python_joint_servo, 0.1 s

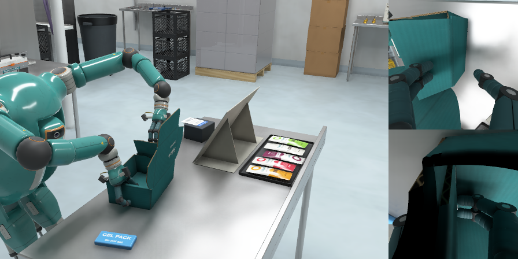R joints 94 56 -85 115 55 -77 1, 516 -144 12, 42 -9 -90, 8 100 -6, 8, tips 0 -12 128, 12 13 130, -12 13 131. L joints 111 72 -97 99 127 -47 -61, 530 131 123, 8 -54 -84, 13 84 -53, 71, tips 0 45 146, 12 -43 147, -12 -44 147. Torso joints 437. Base. Camera 1009 -1302 797, -21 90 -37, 97 23 1
right.servo_j([1.639, 0.978, -1.485, 2.007, 0.956, -1.350, 0.010])
right.gripper.move(0.008)
right.move_thumb(0.000, -0.012, 0.128)
right.move_index(0.012, 0.013, 0.130)
right.move_middle(-0.012, 0.013, 0.131)
left.servo_j([1.942, 1.257, -1.697, 1.731, 2.212, -0.823, -1.067])
left.gripper.move(0.071)
left.move_thumb(0.000, 0.045, 0.146)
left.move_index(0.012, -0.043, 0.147)
left.move_middle(-0.012, -0.044, 0.147)
torso.move(0.437)
base.move(0.000, 0.000, 0.000)

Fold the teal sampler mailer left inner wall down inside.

right.servo_j([1.629, 0.970, -1.500, 2.012, 0.916, -1.355, 0.034])
right.gripper.move(0.006)
right.move_thumb(0.000, -0.011, 0.128)
right.move_index(0.012, 0.013, 0.129)
right.move_middle(-0.012, 0.012, 0.130)
left.servo_j([1.941, 1.188, -1.706, 1.739, 2.162, -0.769, -0.988])
left.gripper.move(0.072)
left.move_index(0.012, -0.044, 0.147)
left.move_middle(-0.012, -0.045, 0.147)
